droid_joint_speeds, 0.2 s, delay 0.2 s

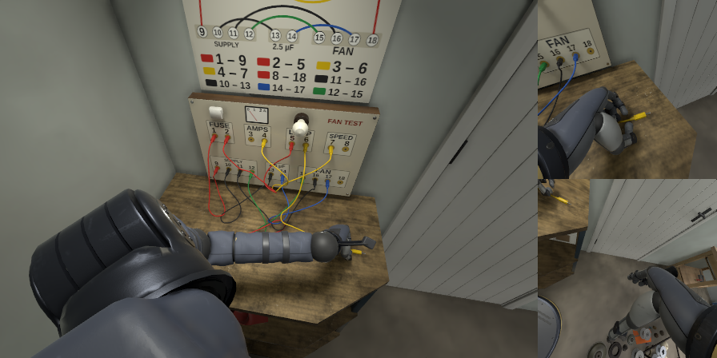R joints -9 4 -6 139 0 -101 1, 361 -193 160, -14 -6 -99, 98 10 -14, 96, tips 15 -12 123, 21 106 124, 4 106 125, -13 107 122, -28 104 102. L joints 11 30 -40 99 -6 -57 96, 533 174 35, 28 -37 -89, -80 -60 0, 7, tips 18 -31 107, 18 -63 108, 6 -43 74, -10 -40 66, -21 -39 59. Torso joints 815. Base. Head 49 46. Camera 103 61 728, 46 53 -72, 76 -65 0

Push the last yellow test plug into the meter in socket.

[-0.02, 0.00, -0.02, 0.03, -0.02, 0.00, 0.01, 0.00, 0.000, 0.000, 0.000, 0.000, 0.000, 0.000, 0.000, 0.000, 0.000, 0.000, 0.000, 0.000, 0.000, 0.000, 0.000, 0.07, -0.16, -0.02, -0.35, -0.09, 0.21, 0.02, 0.93, 0.000, 0.000, 0.000, 0.000, 0.000, 0.000, 0.000, 0.000, 0.000, 0.000, 0.000, 0.000, 0.000, 0.000, 0.000, 0.000, 0.000, 0.000, 0.00, 0.00, 0.00]
